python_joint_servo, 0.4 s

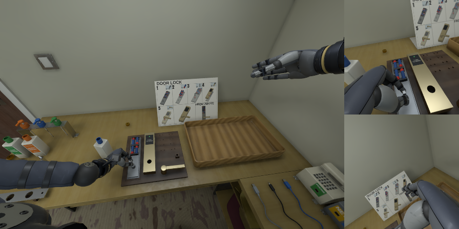R joints 72 43 -34 106 -109 78 -88, 583 -125 1298, 13 84 -52, 95 -26 -19, 96, tips 15 -12 123, 21 106 124, 4 106 125, -13 107 122, -28 104 102. L joints 35 85 -86 131 -11 -44 138, 393 300 876, 25 -43 -87, -87 -49 -1, 0, tips 15 -38 124, 16 -56 125, 7 -45 63, -10 -42 56, -22 -42 51. Torso joints 753. Camera 131 22 1472, 72 19 -67, 26 -97 0
right.servo_j([1.252, 0.745, -0.599, 1.856, -1.896, 1.370, -1.538])
right.gripper.move(0.096)
right.move_thumb(0.015, -0.012, 0.123)
right.move_index(0.021, 0.106, 0.124)
right.move_middle(0.004, 0.106, 0.125)
right.move_ring(-0.013, 0.107, 0.122)
right.move_little(-0.028, 0.104, 0.102)
left.servo_j([0.608, 1.480, -1.495, 2.282, -0.190, -0.763, 2.401])
left.gripper.move(0.000)
left.move_thumb(0.015, -0.038, 0.124)
left.move_index(0.016, -0.056, 0.125)
left.move_middle(0.007, -0.045, 0.063)
left.move_ring(-0.010, -0.042, 0.056)
left.move_little(-0.022, -0.042, 0.051)
torso.move(0.753)

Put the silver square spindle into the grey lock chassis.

left.servo_j([0.591, 1.460, -1.500, 2.259, -0.222, -0.762, 2.423])
left.move_thumb(0.016, -0.046, 0.122)
left.move_index(0.018, -0.047, 0.122)
left.move_middle(0.007, -0.044, 0.063)
left.move_little(-0.021, -0.042, 0.051)
